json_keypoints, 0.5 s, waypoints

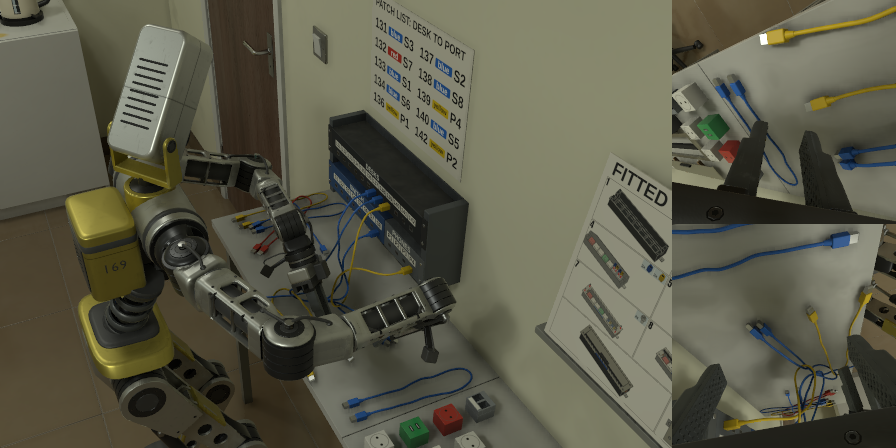R 413 -389 186, 2 53 -85, -100 3 0, 100. L 328 -206 126, 11 -54 -83, 64 68 -36, 28. Base. Camera -209 -1341 1245, 37 73 -57, 89 -45 0
{"right": {"points": [411.3, -452.3, 288.2, 473.1, -390.6, 186.4, 353.3, -387.3, 186.3]}, "left": {"points": [314.8, -141.1, 226.1, 343.4, -190.0, 117.6, 312.7, -222.5, 134.7]}, "base": [0.0, 0.0, 0.000]}

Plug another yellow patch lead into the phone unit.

{"right": {"points": [411.3, -452.2, 287.7, 473.0, -390.5, 185.9, 353.2, -387.2, 185.7]}, "left": {"points": [306.5, -148.7, 216.5, 315.1, -197.2, 104.5, 307.1, -236.2, 131.1]}, "base": [0.2, -0.1, 0.000]}
